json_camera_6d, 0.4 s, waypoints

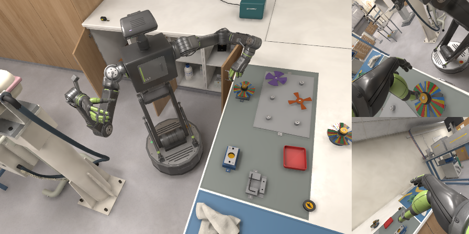R -285 -43 1069, 100 6 4, 0 55 -83, 96, tips 15 -12 123, 21 106 124, 4 106 125, -13 107 122, -28 104 102. L 374 -254 1505, 16 59 79, 82 -53 23, 70, tips 15 -4 124, 24 -89 126, 6 -89 125, -10 -40 66, -21 -39 60. Base. Camera 1280, -15 -59 -79
{"right": {"position": [-0.285, -0.043, 1.069], "rotation": [0.073, -0.831, -0.551, -0.004, 0.552, -0.834], "gripper": 0.096, "thumb": [0.015, -0.012, 0.123], "index": [0.021, 0.106, 0.124], "middle": [0.004, 0.106, 0.125], "ring": [-0.013, 0.107, 0.122], "little": [-0.028, 0.104, 0.102]}, "left": {"position": [0.374, -0.254, 1.505], "rotation": [-0.555, -0.610, 0.566, 0.816, -0.532, 0.227], "gripper": 0.070, "thumb": [0.015, -0.004, 0.124], "index": [0.024, -0.089, 0.126], "middle": [0.006, -0.089, 0.125], "ring": [-0.010, -0.040, 0.066], "little": [-0.021, -0.039, 0.060]}, "base": [0.000, 0.000, 0.000]}

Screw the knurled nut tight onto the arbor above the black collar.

{"done": true}
